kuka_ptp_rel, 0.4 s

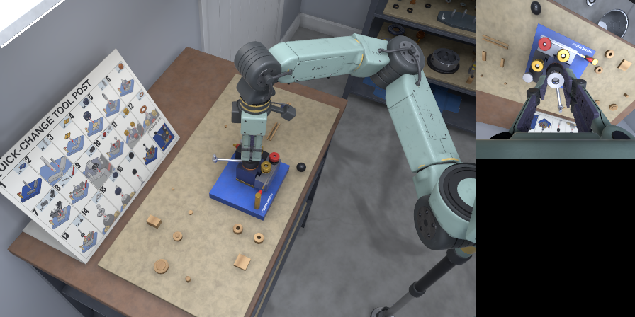R joints 54 107 -69 105 -68 104 -148, 670 16 156, 1 0 -100, -43 90 0, 29. Torso joints 584. Base. Camera 421 551 906, 28 -53 -80, -87 -48 1

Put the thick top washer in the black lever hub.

PTP_REL {A1 0.08, A2 -0.37, A3 -0.35, A4 0.45, A5 -0.38, A6 -0.34, A7 0.13}
GRIP(19.1)
